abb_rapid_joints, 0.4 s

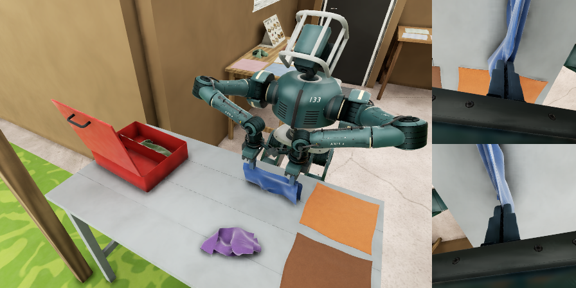R joints 108 29 -106 112 106 -79 -13, 380 -79 109, -7 0 -100, 100 1 -7, 2. L joints 113 31 -112 114 109 -74 -14, 377 95 109, -7 -1 -100, -100 -1 7, 2. Torso joints 360. Base. Camera 1124 243 833, -66 -45 -60, -55 84 -2
T_ROB_R: MoveAbsJ [107.8,29.2,-105.8,111.6,105.8,-79.0,-12.5], vmax, fine, tool0;
T_ROB_R: g_MoveTo 2.1;
T_ROB_L: MoveAbsJ [113.2,31.4,-112.3,113.9,108.9,-74.1,-14.0], vmax, fine, tool0;
T_ROB_L: g_MoveTo 2.4;
Set_torso [359.6];
Set_base [0.0,0.0,0.0];

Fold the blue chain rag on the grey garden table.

T_ROB_R: MoveAbsJ [102.5,26.6,-108.0,98.8,109.7,-80.7,-23.6], vmax, fine, tool0;
T_ROB_R: g_MoveTo 0.0;
T_ROB_L: MoveAbsJ [105.9,27.1,-112.5,99.9,112.8,-76.8,-23.8], vmax, fine, tool0;
T_ROB_L: g_MoveTo 0.0;
Set_base [0.0,0.1,0.0];
